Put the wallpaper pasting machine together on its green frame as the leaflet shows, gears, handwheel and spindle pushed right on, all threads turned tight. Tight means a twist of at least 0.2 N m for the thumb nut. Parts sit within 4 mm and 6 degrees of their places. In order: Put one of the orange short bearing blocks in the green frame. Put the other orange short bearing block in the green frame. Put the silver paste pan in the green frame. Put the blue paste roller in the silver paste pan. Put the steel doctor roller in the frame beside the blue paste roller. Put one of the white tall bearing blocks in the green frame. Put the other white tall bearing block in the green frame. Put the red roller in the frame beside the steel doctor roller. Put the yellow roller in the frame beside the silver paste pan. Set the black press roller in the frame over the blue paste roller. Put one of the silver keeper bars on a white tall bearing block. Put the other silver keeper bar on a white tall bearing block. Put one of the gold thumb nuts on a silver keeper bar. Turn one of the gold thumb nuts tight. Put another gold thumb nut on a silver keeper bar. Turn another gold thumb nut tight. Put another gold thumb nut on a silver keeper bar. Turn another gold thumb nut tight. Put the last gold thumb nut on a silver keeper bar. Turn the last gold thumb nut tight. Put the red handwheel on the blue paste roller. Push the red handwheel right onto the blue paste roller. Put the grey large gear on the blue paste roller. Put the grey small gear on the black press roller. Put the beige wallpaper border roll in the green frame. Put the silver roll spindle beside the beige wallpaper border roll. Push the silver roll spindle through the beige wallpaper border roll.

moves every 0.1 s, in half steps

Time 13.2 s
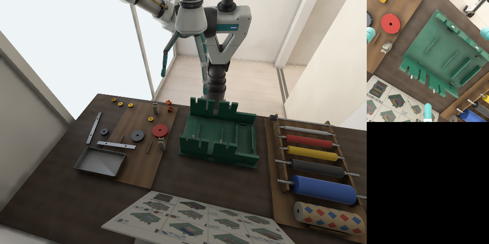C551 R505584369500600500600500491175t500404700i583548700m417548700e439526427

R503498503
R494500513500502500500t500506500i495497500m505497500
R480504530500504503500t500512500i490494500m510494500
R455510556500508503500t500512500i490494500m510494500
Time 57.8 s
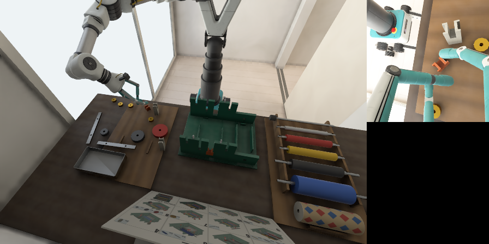C551 R447640402554580525453553430050t500537673i525513700m476516700e417558472

hold
hold
R503494500495506512500t500457523i492496500m508495500
R505494497492510528500t500445526i497498500m503498500
R507492495486520551500t500446519i504502500m497502500
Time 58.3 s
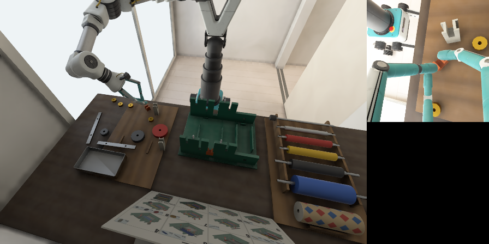C551 R447640402552582523450551430027t500511689i521512700m479512700e415556473

R512492492483526567500t500468505i509505500m491505500e487426528
R513496490479530574500
R515502489479528571500
R511520491485520552500
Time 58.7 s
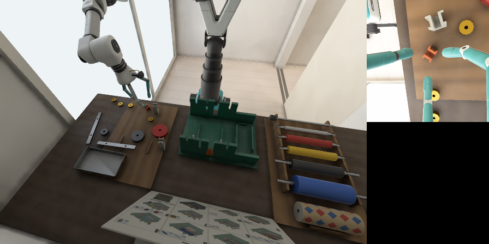C551 R446641399517598508425519436054t500467700i529517700m471517700e414544477

R507534495e506508487
R503532500
hold
hold
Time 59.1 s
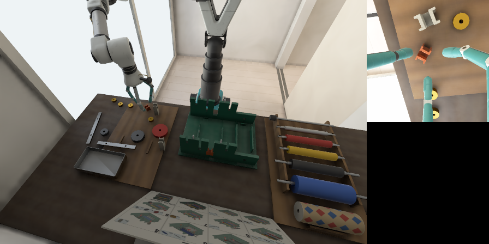C551 R446646398505600504420507440054t500466700i529517700m471517700e415544476

hold
hold
Ri489494501m510494501
hold
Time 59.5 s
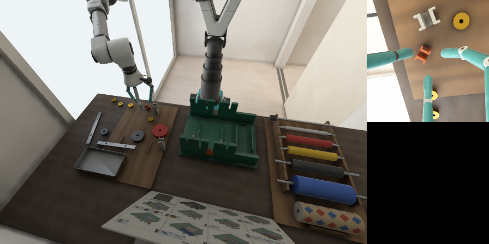C551 R446646398505600504420506440046t500466700i523514701m476514701e415545476

Ri489494500m511494500
Ri489493499m512493499
hold
hold
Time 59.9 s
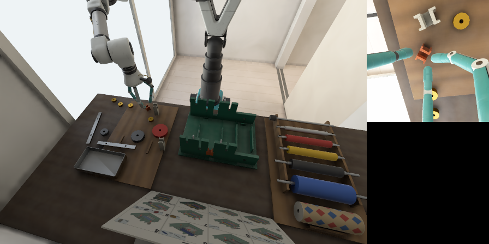C551 R446646398505600504420507440026t500466700i511506700m490506700e415545476

hold
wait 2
R503514500499496502500
R504530498499494502500
R503540500
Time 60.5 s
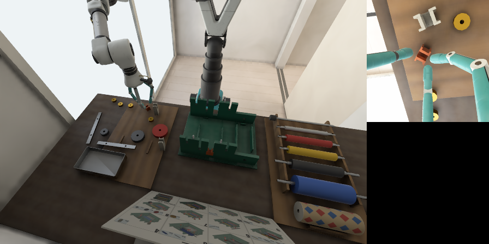C551 R446648398505600504421506439025t500466700i510505700m490506700e415545475

R503540500
R502526501
hold
hold
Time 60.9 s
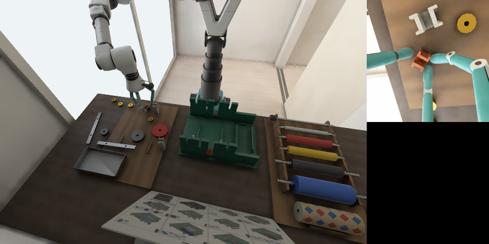C551 R446654398505600504422506438025t500466700i510505700m490506700e415548474

hold
hold
Rt500510501
hold
Rt500511501
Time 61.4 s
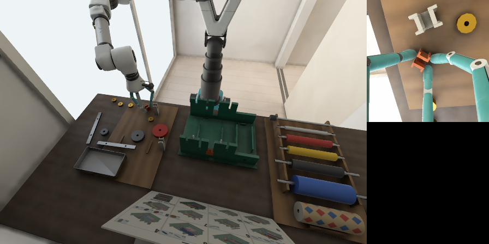C551 R446654398505600503422506438019t500475701i510505700m490506700e415548474

Rt500513499
Rt500514499
Rt500514498i499499499m500498499
Ri499496499m500495499
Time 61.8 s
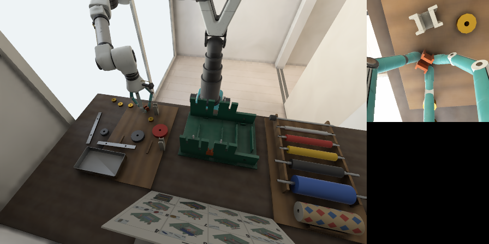C551 R446654398505600503422506438017t500481702i510508700m490509700e415548474

Ri499492497m500491498
Ri499488497m501487498
Ri499485497m502485497
hold
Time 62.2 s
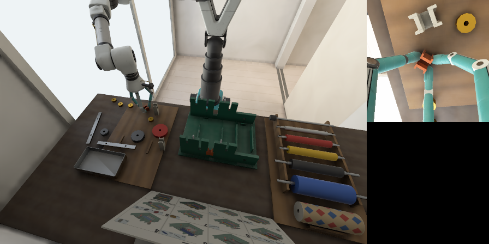C551 R446654398505600503422506438017t500481702i510507699m490507700e415548474

hold
R503478503
R503456503
R506430500
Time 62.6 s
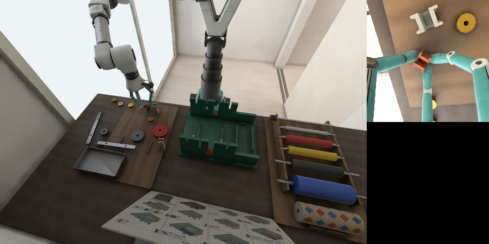C551 R446652398505600504422506438016t500478703i510505699m490505699e415547475

R508412499
R516392500e499458510
R525374498e504452508
R545370493502496501500
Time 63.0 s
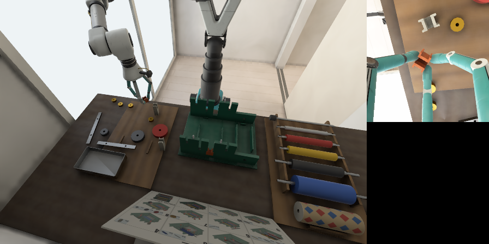C551 R447639398505600503422506438016t500478703i510505699m490505699e415541477

R567380489500490503500
R597410485500482506500e537454456
R623438478499474507500e550460437
R646464476498468509500e564462423
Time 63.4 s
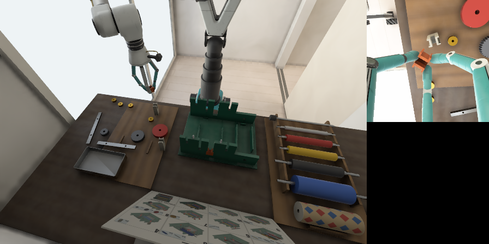C551 R461620395502600503427504432016t500478703i510504699m490505699e420533471

R657478472497466510500
R662488472498464512500
R665488472497464510500
R667490473497462510500
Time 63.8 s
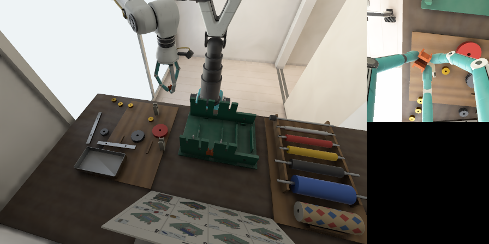C551 R486617390495600502442499418016t500478703i510504699m490505699e434528457

R667490473497462510500e613480415
R665490472497462510500
R665490472497462510500
R660492475497464510500
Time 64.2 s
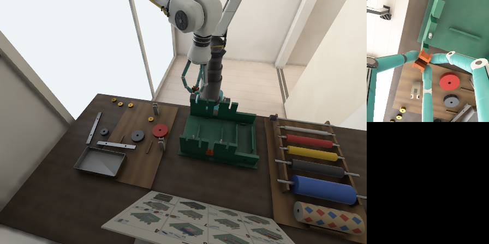C551 R512616385489599499461495408016t500478703i510504699m490505699e454525443

R647494477495466509500
R616504483496474507500
R580518489496482505500
R542534494
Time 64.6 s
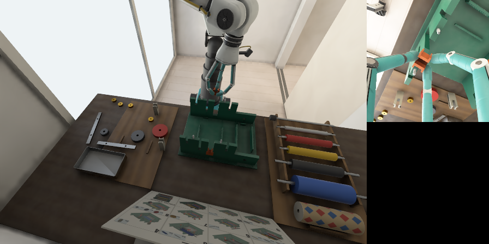C551 R532616381485599495476492403016t500478703i510504699m490505699e471525435

R518542497
R506532500
R503518503
hold
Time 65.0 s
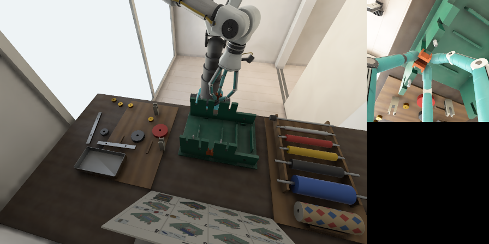C551 R534622381485599494478491403016t500478703i510504699m490505699e473528433

hold
hold
R501498498503502500500
R501498496506502500500
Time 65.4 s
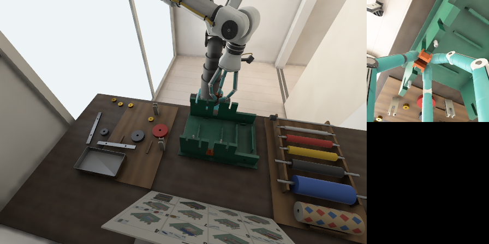C551 R534622381485599495478492403016t500478703i510504699m490505699e473529433

R501498496
hold
R502498501502500501500
hold
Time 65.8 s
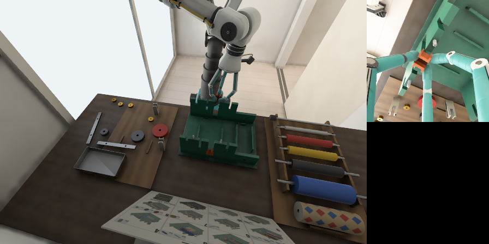C551 R534622380485599497477494403016t500478703i510504699m490505699e474530433

hold
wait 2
R503502500
R503504500
R503506500e504502498
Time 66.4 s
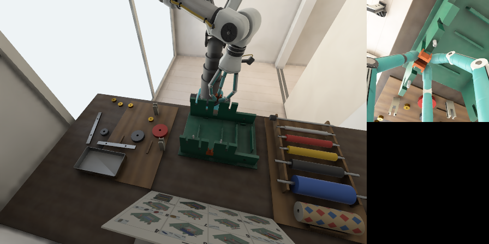C551 R534623380485599497477494403016t500478703i510504699m490505699e474530432

R502506501
hold
R503502500
R504500498
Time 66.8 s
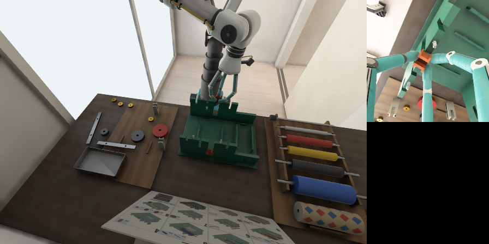C551 R534624380485599497477494403016t500478703i510504699m490505699e474530432

R505500497
hold
R503500500501500498500
R501502498505500494500
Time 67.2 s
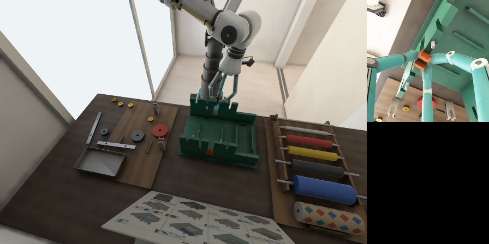C551 R534624380485599497477494403016t500478703i510504699m490504699e475530432

R498504496509500489500
R498508496512500486500
R497508495513500485500
R495510496516500484500
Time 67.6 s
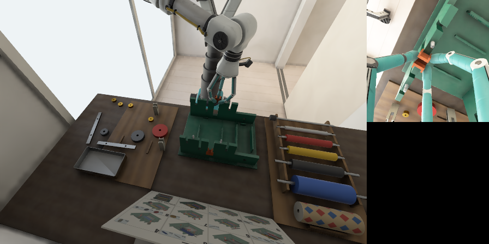C551 R534625379491600503477501403017t500478703i509504699m490504699e472534432

R497512497516500484500
R497512497514500486500
R498512499510500488500
R498512499508500491500
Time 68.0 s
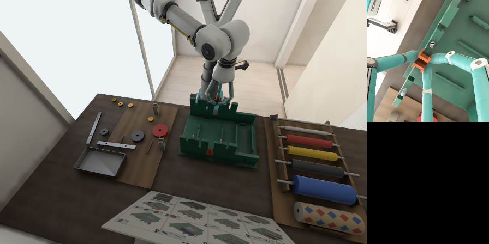C551 R533627379500599512478511403017t500478703i510504699m490504699e470539432

R499512502506500492500
hold
hold
R503500503
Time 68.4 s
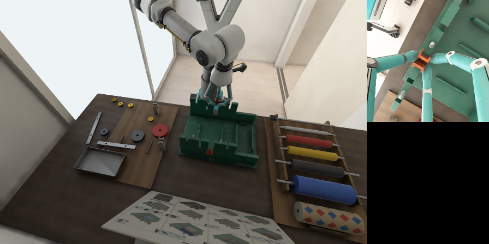C551 R533629379503599514478515404017t500478703i510504699m490504699e469542432

hold
hold
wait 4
R502514504
R502530504
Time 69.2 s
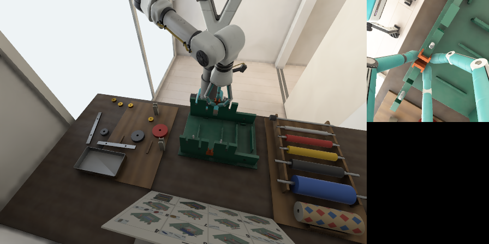C551 R533629379503599514478515404017t500478703i510504699m490504699e469542431

R500546503
R502550501
R503552503
R503552503
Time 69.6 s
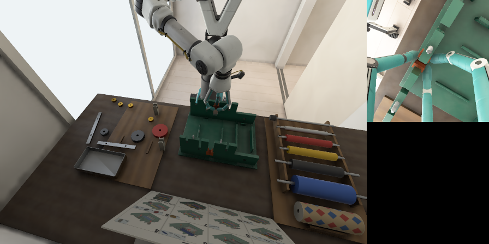C551 R533637379503599515478515404017t500478703i510504699m490504699e469546431

R503550503
R503544503
R503534503
R502524504
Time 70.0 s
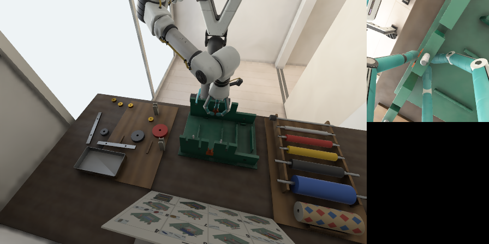C551 R533645379503599514478515404017t500478703i510504699m490504699e470551430

R500514503
hold
hold
hold
hold
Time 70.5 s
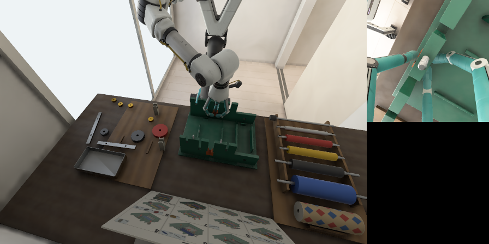C551 R533647379503599514478515404017t500478703i510504699m490504699e470552430

Rt500489499i504502500m496502500
Rt500491498i505503500m495503500
R503498503t500492498i507504500m493504500
Rt500487499
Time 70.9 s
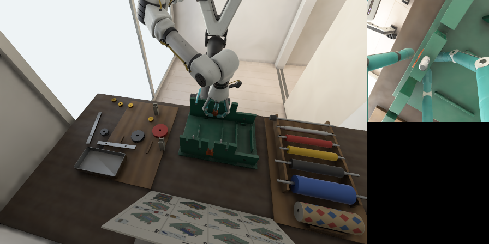C551 R533647379503599515478515404030t500469701i515507699m485507699e470552430

Rt500491500i499500500m501500500
Rt500498500i496498500m504498500
Rt500505499
Rt500505499i497499500m503499500
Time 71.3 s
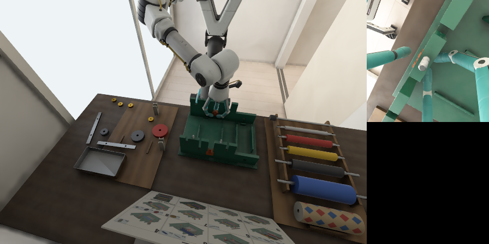C551 R533647379503599514478515404030t500464700i513506699m487506699e470552430

hold
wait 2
R501486498
R500470497
R500442497e500466500
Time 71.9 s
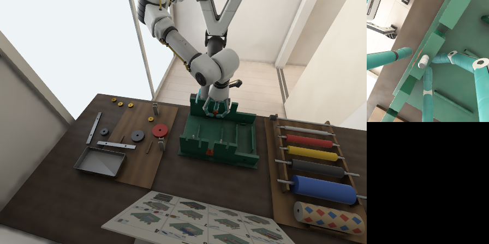C551 R533646379503599514478515404028t500466700i511506699m489506699e470551430

R501418498
R502398501t500501500i500500501
R503388503
R503386503
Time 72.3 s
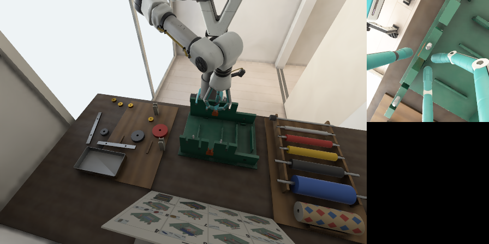C551 R533631379503599514478514403027t500466700i512506700m489506699e469543431

R503388503
R503404503
R503424503
R503454503
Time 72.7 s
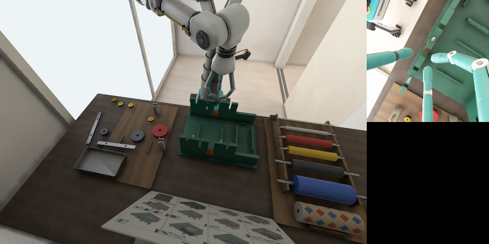C551 R533615379503599514478514403027t500466700i511506700m489506699e469535433

hold
R503490503
hold
hold
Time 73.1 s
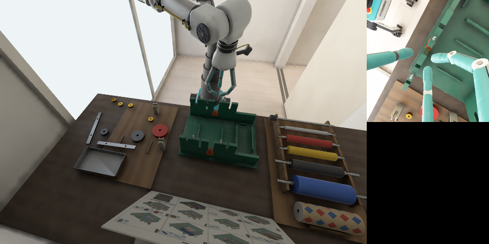C551 R533613379503599514478515404027t500466700i511506700m489506699e469534433

R502498501
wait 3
R503498500
hold
hold
R502498501
hold
hold
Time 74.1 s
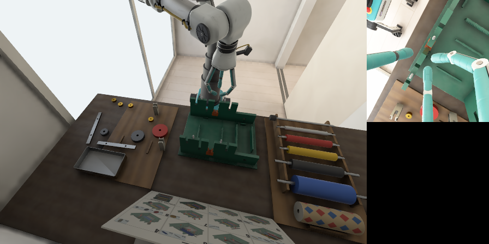C551 R533613378503599514478515404027t500466700i511506700m489506699e469534433

B503501500
B514504500
B528509500
B541514500
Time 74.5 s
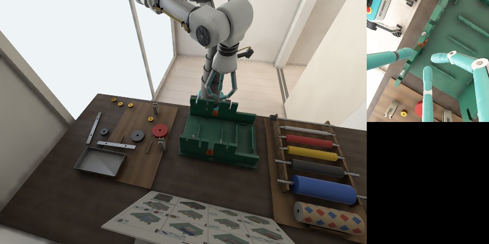C551 R533612371503599514478514403027t500466700i511506700m489506699e470534427

B550518500
B556519500
B556519500
B552517500
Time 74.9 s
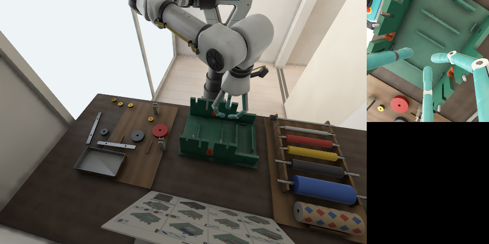C551 R536613349503599515478515404027t500466700i511506700m489506699e473534403

B545514500
B533510500
B518506500
hold
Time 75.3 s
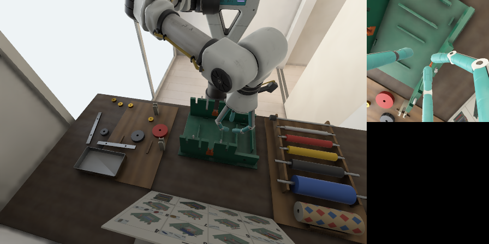C551 R537613333503599515478515404027t500466700i511506700m489506699e473534389

hold
hold
hold
hold
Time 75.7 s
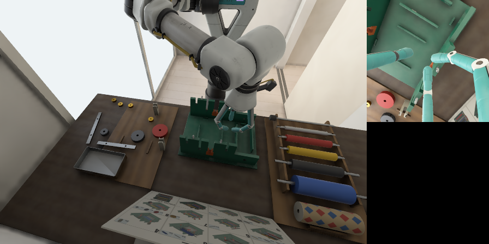C551 R537613334503599514478515404027t500466700i511506700m489506699e473534389

hold
R483502501499504502500t500508500i511507500m489507501
R459506499499510502500t500502500i516509500m484509501
R420512498499520502500t500494500i518511500m482511500
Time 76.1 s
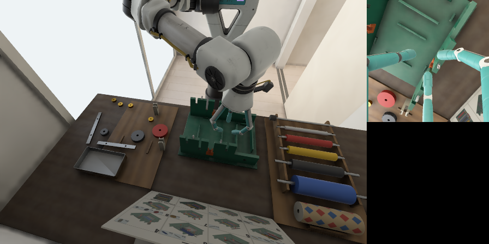C551 R534613334503599514476514404039t500471700i521512700m479512700e471534389

R392516498497528503500t500486500i516509500m484509500
R366520497496534505500t500484500i515509500m485509500
R354522497496536505500t500484500i515509500m485509500
R346522496495538503500t500484499i515509499m485509499e409506549
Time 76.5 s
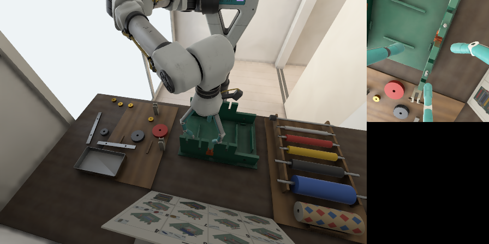C551 R512617333504599511458512410089t500449700i544525700m456525700e458535395

R345524498495538503500t500484499i515509499m485509499
R344522497496538505500t500483500i515508500m485508500
R345524498496538505500t500483500i515508500m485508500
R344524497496538505500t500484500i515508500m485508500
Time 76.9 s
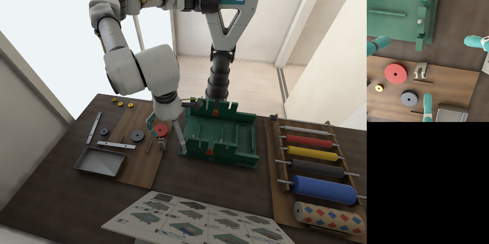C551 R489620332504600508442509419129t500429700i561535700m439535700e444537404

R344524497496538505500t500488500i511507500m489507500
R345524498496538505500e449516546
R346524496495538506500
R345524495495538506500
